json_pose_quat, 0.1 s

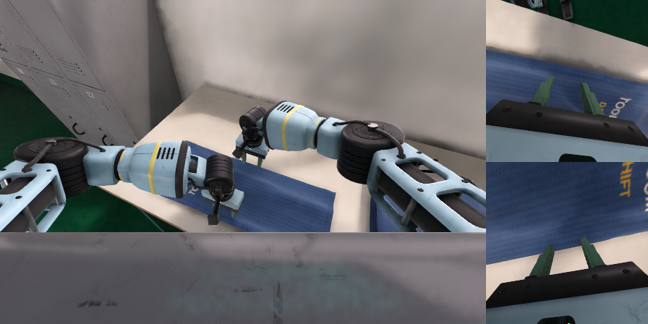R 542 -34 853, 1 0 -100, 41 91 0, 53. L 346 56 853, -1 0 -100, 40 92 0, 50. Base. Head 0 52. Camera 93 0 1431, 62 0 -79, 0 -100 0
{"right": {"position": [0.542, -0.034, 0.853], "rotation": [0.003, 0.210, 0.978, 0.002], "gripper": 0.053}, "left": {"position": [0.346, 0.056, 0.853], "rotation": [0.003, -0.203, -0.979, 0.001], "gripper": 0.050}, "base": [0.000, 0.000, 0.000], "head": [0.000, 0.908]}

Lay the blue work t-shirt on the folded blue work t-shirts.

{"right": {"position": [0.539, -0.033, 0.838]}, "left": {"position": [0.346, 0.056, 0.838], "rotation": [0.003, -0.201, -0.980, 0.001]}}
